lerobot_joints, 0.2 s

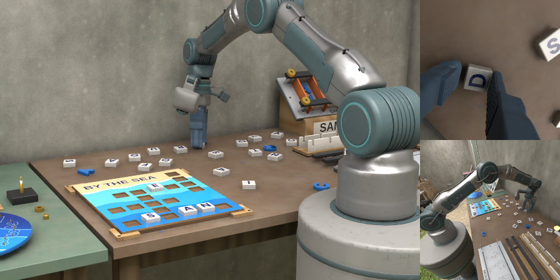R joints 13 58 60 7 70 -53, 703 -130 18, -11 15 -98, -58 79 18, 37. Torso joints 96. Base. Camera -692 1090 528, 71 -65 -26, -67 -74 0
{"j1.pos": 13.3, "j2.pos": 57.9, "j3.pos": 59.6, "j4.pos": 7.1, "j5.pos": 70.4, "j6.pos": -52.5, "grip.pos": 41, "t1.pos": 95.5, "forward.pos": 0.0, "left.pos": 0.0, "turn_left.pos": 0.0}

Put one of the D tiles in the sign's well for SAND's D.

{"j1.pos": 13.3, "j2.pos": 58.1, "j3.pos": 59.2, "j4.pos": 7.1, "j5.pos": 70.7, "j6.pos": -52.5, "grip.pos": 0, "t1.pos": 95.5, "forward.pos": 0.0, "left.pos": -0.1, "turn_left.pos": 0.0}
